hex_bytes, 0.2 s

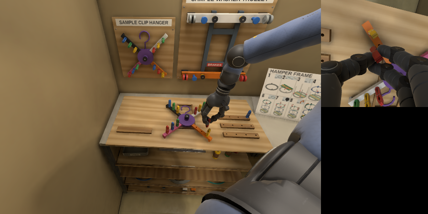R 260 600 555, -14 99 -7, -99 -15 -6, 0, tips 0 -10 174, 15 13 178, -15 -1 173. Base. Head -32 41. Camera 1545, 0 67 74, 100 1 0

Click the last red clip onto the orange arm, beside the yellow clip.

7E88AC82B7CA7F689BFFF8008008008007EF7F3800800800800800800800800
